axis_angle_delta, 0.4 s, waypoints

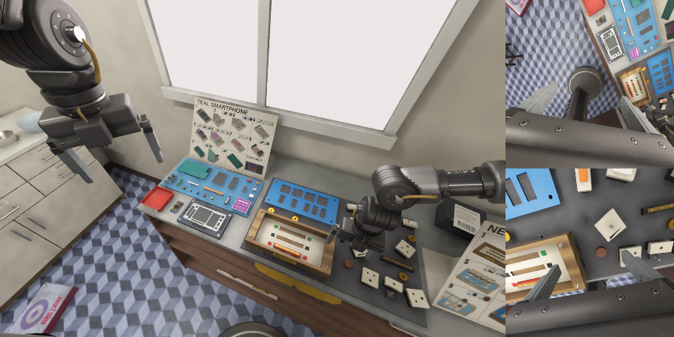R 408 -283 898, 0 0 -100, -35 -94 0, 109. L 381 259 1267, 0 0 -100, 48 -88 0, 110. Base. Camera 131 4 1535, 69 4 -72, 6 -100 0

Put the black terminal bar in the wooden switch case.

right position: -0.9 -17.1 -2.1; rotation: -0.20 0.10 -0.98 1.3
left position: -0.1 0.0 0.0
base: 0.0 0.0 0.0
